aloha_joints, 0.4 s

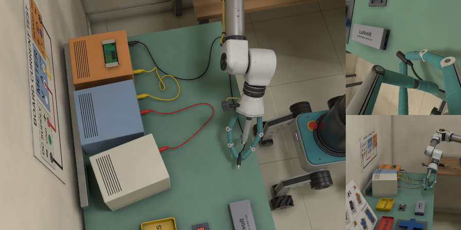R joints 106 30 -106 112 -100 35 18, 495 157 72, 23 64 -74, -25 -69 -68, 37, tips 0 53 155, 10 5 201, -9 5 201. Torso joints 254. Camera 719 504 1351, -4 -37 -93, -99 15 -2
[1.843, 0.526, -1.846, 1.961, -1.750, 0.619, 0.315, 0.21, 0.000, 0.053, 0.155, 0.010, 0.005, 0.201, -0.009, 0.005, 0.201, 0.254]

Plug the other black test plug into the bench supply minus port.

[1.851, 0.438, -1.794, 1.952, -2.068, 0.819, 0.897, 0.13, 0.000, 0.053, 0.155, -0.003, 0.004, 0.198, 0.004, 0.004, 0.197, 0.254]
